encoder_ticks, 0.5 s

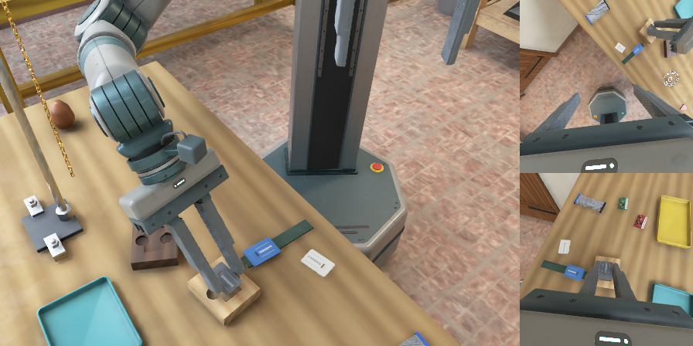R joints 51 38 -38 79 69 -76 -20, 771 -289 52, 36 41 -84, 69 -73 -6, 29. L joints 104 6 -86 82 103 -97 77, 599 -63 290, 0 0 -100, 0 -100 0, 128. Torso joints 738. Camera 1134 -248 616, -70 2 -71, 2 100 0
2631,2485,1621,2952,2836,1178,1817,29,3235,2120,1067,2977,3223,941,2920,128,738

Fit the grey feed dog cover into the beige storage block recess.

2570,2501,1660,2977,2854,1260,1789,25,3235,2121,1067,2977,3223,941,2920,128,738
